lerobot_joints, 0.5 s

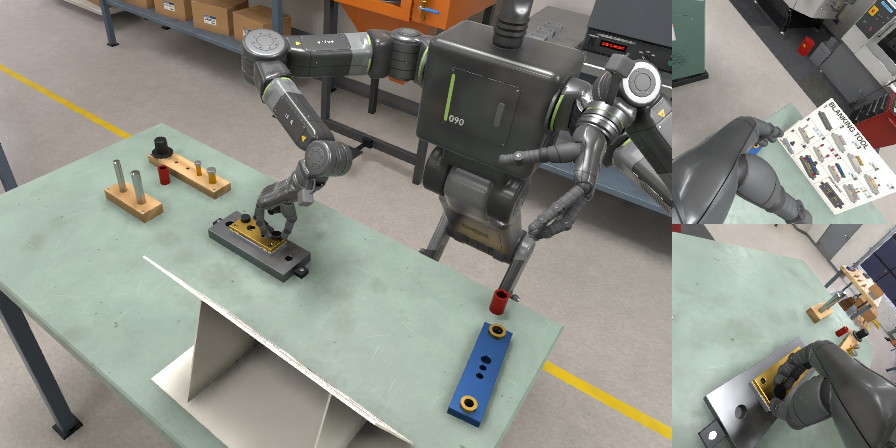R joints 95 41 -110 112 61 -101 138, 445 -241 70, 0 0 -100, 42 -91 0, 17, tips 15 29 124, 24 61 125, 6 62 125, -10 43 56, -22 42 51. L joints 70 59 -25 138 69 -103 144, 405 216 369, 56 -68 -47, -55 -73 40, 96, tips 15 12 123, 21 -106 124, 4 -106 125, -13 -107 122, -28 -104 102. Torso joints 342. Base. Camera 1087 369 816, -63 -45 -63, -61 79 5
{"right_j1.pos": 94.6, "right_j2.pos": 40.5, "right_j3.pos": -109.6, "right_j4.pos": 112.0, "right_j5.pos": 61.2, "right_j6.pos": -100.6, "right_j7.pos": 137.9, "right_grip.pos": 18, "right_thumb_x.pos": 15.4, "right_thumb_y.pos": 29.3, "right_thumb_z.pos": 124.4, "right_index_x.pos": 23.8, "right_index_y.pos": 61.1, "right_index_z.pos": 125.2, "right_middle_x.pos": 6.2, "right_middle_y.pos": 61.9, "right_middle_z.pos": 124.7, "right_ring_x.pos": -10.1, "right_ring_y.pos": 43.4, "right_ring_z.pos": 55.8, "right_little_x.pos": -21.7, "right_little_y.pos": 41.7, "right_little_z.pos": 50.9, "left_j1.pos": 69.7, "left_j2.pos": 58.9, "left_j3.pos": -25.1, "left_j4.pos": 138.0, "left_j5.pos": 69.1, "left_j6.pos": -103.4, "left_j7.pos": 144.4, "left_grip.pos": 100, "left_thumb_x.pos": 15.0, "left_thumb_y.pos": 12.0, "left_thumb_z.pos": 123.1, "left_index_x.pos": 21.1, "left_index_y.pos": -105.6, "left_index_z.pos": 124.2, "left_middle_x.pos": 4.0, "left_middle_y.pos": -106.2, "left_middle_z.pos": 125.3, "left_ring_x.pos": -12.6, "left_ring_y.pos": -106.9, "left_ring_z.pos": 121.5, "left_little_x.pos": -28.2, "left_little_y.pos": -104.4, "left_little_z.pos": 102.2, "t1.pos": 342.1, "forward.pos": 0.0, "left.pos": 0.0, "turn_left.pos": 0.0}

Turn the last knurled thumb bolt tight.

{"right_j1.pos": 99.8, "right_j2.pos": 57.9, "right_j3.pos": -117.6, "right_j4.pos": 123.3, "right_j5.pos": 43.5, "right_j6.pos": -65.3, "right_j7.pos": 89.4, "right_grip.pos": 25, "right_thumb_x.pos": 14.5, "right_thumb_y.pos": 26.5, "right_thumb_z.pos": 124.0, "right_index_x.pos": 23.8, "right_index_y.pos": 65.4, "right_index_z.pos": 125.2, "right_middle_x.pos": 6.2, "right_middle_y.pos": 65.4, "right_middle_z.pos": 124.8, "right_ring_x.pos": -10.2, "right_ring_y.pos": 43.0, "right_ring_z.pos": 56.7, "right_little_x.pos": -21.0, "right_little_y.pos": 40.8, "right_little_z.pos": 51.6, "left_j1.pos": 69.1, "left_j2.pos": 59.1, "left_j3.pos": -25.1, "left_j4.pos": 138.2, "left_j5.pos": 68.7, "left_j6.pos": -103.0, "left_j7.pos": 144.4, "left_grip.pos": 100, "left_thumb_x.pos": 15.0, "left_thumb_y.pos": 11.9, "left_thumb_z.pos": 123.1, "left_index_x.pos": 21.1, "left_index_y.pos": -105.6, "left_index_z.pos": 124.2, "left_middle_x.pos": 4.0, "left_middle_y.pos": -106.2, "left_middle_z.pos": 125.3, "left_ring_x.pos": -12.6, "left_ring_y.pos": -106.9, "left_ring_z.pos": 121.5, "left_little_x.pos": -28.2, "left_little_y.pos": -104.4, "left_little_z.pos": 102.2, "t1.pos": 344.5, "forward.pos": -0.2, "left.pos": 0.1, "turn_left.pos": 0.0}
